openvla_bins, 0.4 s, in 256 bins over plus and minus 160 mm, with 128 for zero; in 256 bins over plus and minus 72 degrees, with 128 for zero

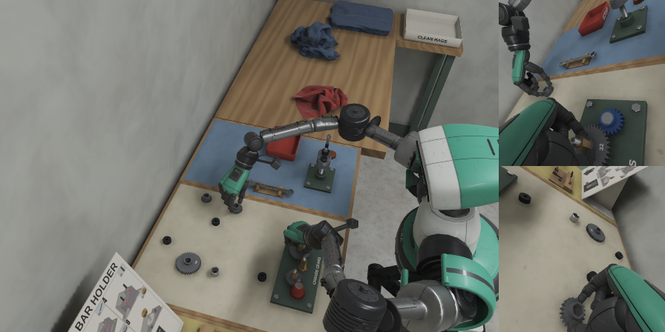R -44 126 1473, -3 72 69, -59 54 -59, 16, tips 15 25 124, 16 68 126, 7 43 74, -10 40 66, -21 39 60. L 152 244 1342, -6 71 70, 47 64 -61, 8, tips 16 -30 124, 16 -61 126, 6 -45 63, -10 -43 56, -22 -42 50. Base. Camera 1142, 4 -72 -70

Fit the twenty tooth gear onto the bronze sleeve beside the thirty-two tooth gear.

128 128 128 128 128 128 13 128 132 128 128 125 128 128 128 128 128 128 128 128 128 128 128 128 128 128 128 128 33 127 135 129 127 121 129 128 128 128 128 128 128 128 128 128 128 128 128
